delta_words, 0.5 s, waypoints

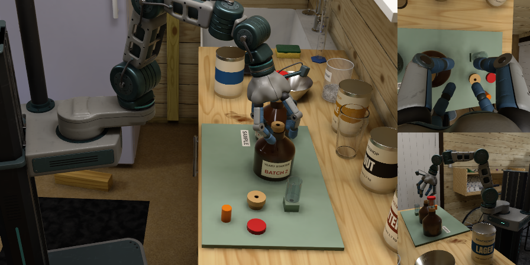R 226 746 1158, 33 92 -21, -69 8 -72, 55, tips 0 -37 157, 38 0 157, 0 37 157, -37 0 157. Base. Camera 938, 1 55 84, 100 -3 0

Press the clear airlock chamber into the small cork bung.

R right 22 down 45 near 74 tipleft 3 close 1t500500500i500500500m500500500r500500500 B500500500
